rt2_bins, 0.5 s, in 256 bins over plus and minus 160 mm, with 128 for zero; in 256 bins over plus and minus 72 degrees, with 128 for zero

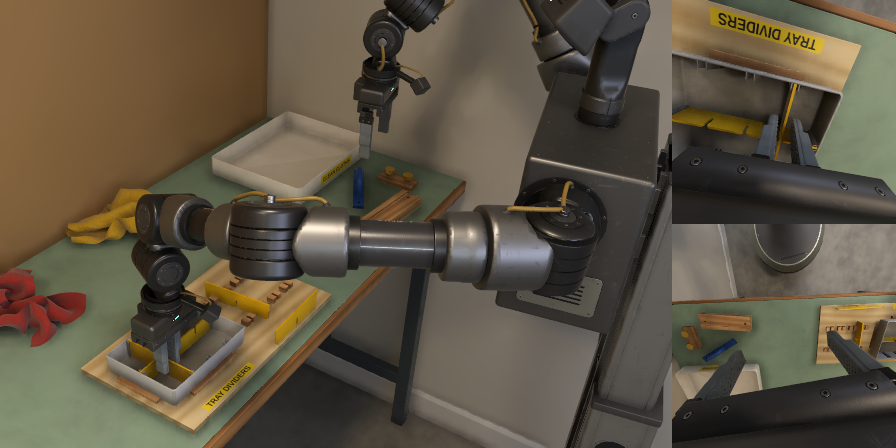R 436 -129 308, 0 0 -100, 0 100 0, 110. L 634 333 51, 0 0 -100, 18 98 0, 18. Camera 80 1191 990, 26 -80 -54, -94 -34 6

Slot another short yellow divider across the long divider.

0 128 128 128 128 128 128 0 117 111 156 129 128 112 195
